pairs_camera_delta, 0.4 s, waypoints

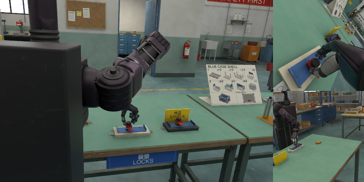R -36 149 1007, -5 96 29, 82 -13 56, 33, tips 13 16 104, 20 62 105, 5 62 105, -8 35 48, -18 33 44. Base. Camera 504, 5 -95 -30

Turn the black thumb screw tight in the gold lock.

position x=-1 y=+1 z=+0 rotation rx=+3.2 ry=-51.2 rz=-15.8 thumb thumb_x=-1 thumb_y=+1 thumb_z=+0 index index_x=+0 index_y=+0 index_z=+0 middle middle_x=+0 middle_y=+0 middle_z=+0 ring ring_x=+0 ring_y=-2 ring_z=+7 little little_x=+0 little_y=+0 little_z=+5 | base forward=+0 left=+0 turn_left=+0.0
